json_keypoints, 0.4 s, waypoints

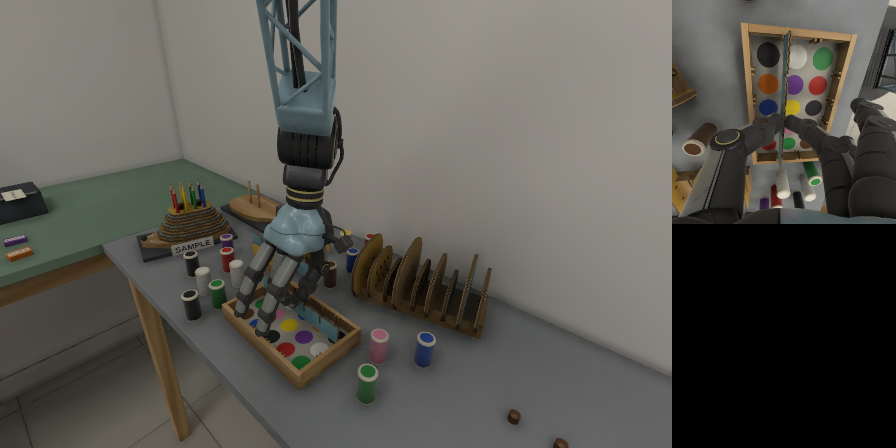R 662 -3 72, -12 2 -99, -98 13 12, 0, tips 0 -12 175, 30 96 176, 0 9 177, -30 96 176. Base. Camera 291 -358 477, 72 53 -45, 60 -80 2
{"arm": {"points": [676.2, -4.7, 190.7, 671.4, -4.2, 70.4, 651.8, -1.6, 72.8], "thumb": [0.0, -11.8, 175.1], "index": [30.3, 95.6, 176.2], "middle": [0.0, 9.4, 177.1], "ring": [-30.3, 95.6, 176.2]}, "base": [0.0, 0.0, 0.000]}

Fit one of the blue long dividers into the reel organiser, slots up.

{"arm": {"points": [678.0, -3.1, 189.7, 672.9, -3.6, 69.4, 653.3, -0.8, 71.9], "thumb": [0.0, -4.8, 171.5], "index": [30.3, 95.8, 176.1], "middle": [0.0, -3.2, 171.7], "ring": [-30.3, 95.8, 176.1]}, "base": [0.1, 0.0, 0.000]}
